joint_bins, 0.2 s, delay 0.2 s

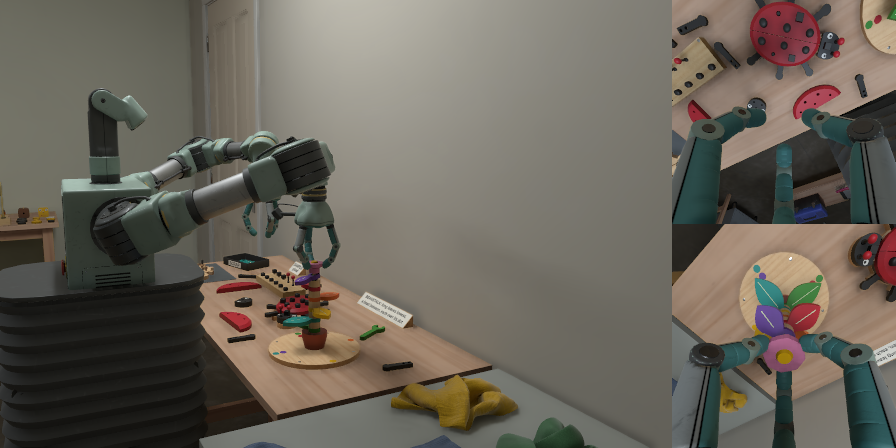R joints 116 32 -104 104 -101 103 -169, 471 -140 224, 0 0 -100, 90 43 0, 35, tips 0 -25 145, 22 13 145, -22 13 146. L joints 113 40 -95 107 -109 116 -60, 453 184 246, -1 0 -100, 2 -100 0, 43, tips 0 29 146, 25 -15 146, -25 -14 146. Torso joints 313. Base. Camera -66 -1413 549, 42 89 -17, 91 -42 1

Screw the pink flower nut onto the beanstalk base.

125 128 133 128 124 133 209 36 128 128 128 128 128 128 128 128 128 128 128 128 128 128 128 128 76 128 128 128 128 128 128 128 128 128 128 128 128 128
